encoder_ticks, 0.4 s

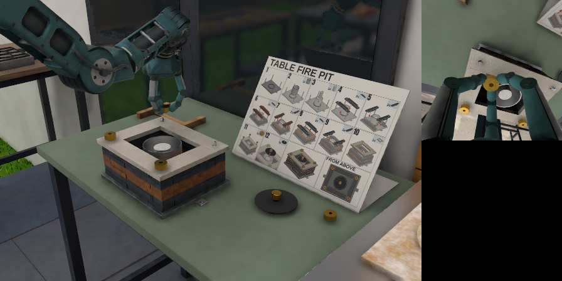R joints 10 37 70 37 -91 115, 602 -28 170, 0 0 -100, -50 -87 0, 23, tips 0 -20 151, 17 10 151, -17 10 151. Torso joints 826. Base. Camera -330 -630 603, 81 40 -44, 44 -90 -2
2167,2471,2840,2473,1013,3361,23,0,-20,151,17,10,151,-17,10,151,826,0,0,2048

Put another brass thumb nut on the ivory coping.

2131,2515,2756,2478,1028,3317,8,0,-4,143,-1,-4,140,2,-4,139,826,0,0,2048
